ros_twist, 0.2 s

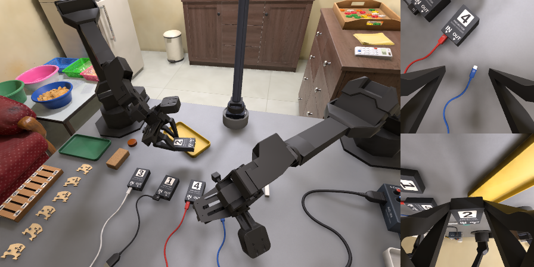R 221 -172 75, -4 54 -84, -100 -8 0, 44. L 410 -4 65, -23 -28 -93, -61 79 -8, 66. Camera 673 43 563, -71 -20 -68, -21 97 -7

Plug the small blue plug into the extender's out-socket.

right_twist: {linear: {x: -0.003, y: 0.001, z: 0.001}, angular: {x: -0.01, y: -0.01, z: 0.00}}
right_gripper: {position: 0.040}
left_twist: {linear: {x: 0.000, y: 0.000, z: 0.000}, angular: {x: 0.00, y: 0.00, z: 0.00}}
left_gripper: {position: 0.066}
